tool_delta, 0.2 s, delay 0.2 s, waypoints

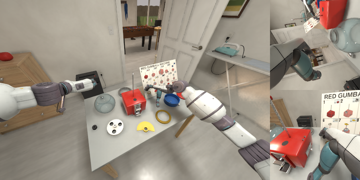R 126 548 518, -53 82 -22, -34 3 94, 119, tips 21 -44 130, 30 160 130, 6 160 132. L -325 375 493, -32 44 84, -93 2 -37, 34, tips 21 -21 153, 22 -95 155, 9 -54 93. Base. Head 0 41. Camera 1379, 0 66 75, 100 0 0

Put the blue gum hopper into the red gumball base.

R475491469485506514500t500514511i500486513m500488511 L500500500500500501499t500500500i500501500m500500500 B500500500 E500500
